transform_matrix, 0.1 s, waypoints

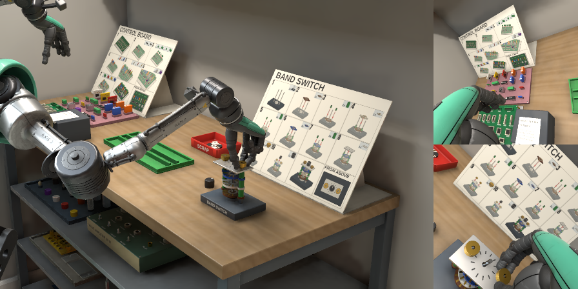R 247 -725 972, -1 1 -100, 90 -43 -1, 15, tips 14 33 124, 24 61 125, 6 63 125, -9 40 63, -21 39 57. L 505 -67 1128, 0 0 -100, -100 0 0, 96, tips 15 12 123, 21 -106 124, 4 -106 125, -13 -107 122, -28 -104 102. Base. Camera -1091 -1107 1525, 89 30 -34, 32 -95 1
right matrix: 0.426 0.905 -0.011 0.247 0.905 -0.426 0.008 -0.725 0.002 -0.013 -1.000 0.972; gripper: 0.015; thumb: 0.014 0.033 0.124; index: 0.024 0.061 0.125; middle: 0.006 0.063 0.125; ring: -0.009 0.040 0.063; little: -0.021 0.039 0.057
left matrix: 0.001 -1.000 0.000 0.505 -1.000 -0.001 0.000 -0.067 0.000 0.000 -1.000 1.128; gripper: 0.096; thumb: 0.015 0.012 0.123; index: 0.021 -0.106 0.124; middle: 0.004 -0.106 0.125; ring: -0.013 -0.107 0.122; little: -0.028 -0.104 0.102
base: 0.000 0.000 0.000

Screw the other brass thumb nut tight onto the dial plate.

right matrix: 0.816 0.579 -0.006 0.249 0.579 -0.816 0.002 -0.726 -0.003 -0.005 -1.000 0.972; gripper: 0.001; thumb: 0.017 0.046 0.120; index: 0.023 0.056 0.123; middle: 0.005 0.057 0.122; ring: -0.009 0.040 0.061; little: -0.021 0.040 0.055
left matrix: 0.000 -1.000 0.000 0.506 -1.000 0.000 0.000 -0.067 0.000 0.000 -1.000 1.128
base: 0.000 0.000 0.001
